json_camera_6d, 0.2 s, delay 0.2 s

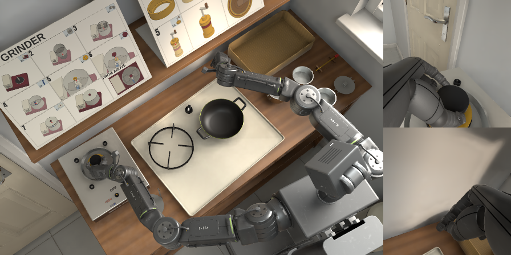R 88 -264 1579, -31 13 94, 25 -95 21, 0, tips 8 45 99, 16 34 102, 5 37 56, -8 34 50, -17 34 45. L -394 138 1557, -32 -37 88, 91 -37 18, 30, tips 13 -10 105, 13 -66 105, 5 -38 53, -9 -35 47, -18 -35 43. Base. Camera 1629, -1 -38 -92
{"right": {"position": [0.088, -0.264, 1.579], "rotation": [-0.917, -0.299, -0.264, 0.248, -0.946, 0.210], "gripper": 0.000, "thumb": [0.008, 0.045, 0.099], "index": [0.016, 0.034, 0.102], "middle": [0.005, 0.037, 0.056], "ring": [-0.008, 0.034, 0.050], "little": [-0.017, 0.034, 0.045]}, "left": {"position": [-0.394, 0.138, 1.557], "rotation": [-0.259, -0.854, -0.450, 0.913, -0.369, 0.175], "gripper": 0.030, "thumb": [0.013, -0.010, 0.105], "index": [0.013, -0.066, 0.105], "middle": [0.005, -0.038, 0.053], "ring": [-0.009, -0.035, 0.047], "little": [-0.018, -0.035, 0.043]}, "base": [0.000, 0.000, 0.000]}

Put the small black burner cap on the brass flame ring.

{"right": {"position": [0.088, -0.265, 1.579], "rotation": [-0.917, -0.300, -0.264, 0.248, -0.946, 0.210], "gripper": 0.000, "thumb": [0.015, 0.049, 0.098], "index": [0.016, 0.035, 0.102], "middle": [0.005, 0.037, 0.057], "ring": [-0.008, 0.034, 0.050], "little": [-0.018, 0.034, 0.046]}, "left": {"position": [-0.396, 0.142, 1.564], "rotation": [-0.259, -0.854, -0.450, 0.913, -0.369, 0.175], "gripper": 0.014, "thumb": [0.015, -0.030, 0.102], "index": [0.015, -0.047, 0.102], "middle": [0.005, -0.038, 0.053], "ring": [-0.009, -0.035, 0.047], "little": [-0.018, -0.035, 0.043]}, "base": [0.000, 0.000, 0.000]}
